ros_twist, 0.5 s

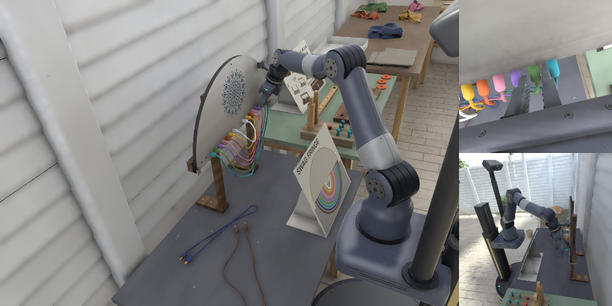R 614 -326 345, 44 0 -90, -1 -100 -1, 19. Base. Camera 28 868 1040, 45 -69 -57, -87 -48 -10

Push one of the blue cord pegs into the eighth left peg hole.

twist: {linear: {x: -0.074, y: 0.112, z: 0.021}, angular: {x: 0.00, y: 0.00, z: 0.00}}
gripper: {position: 0.023}
cmd_vel: {linear: {x: 0.000, y: 0.000}, angular: {z: 0.000}}
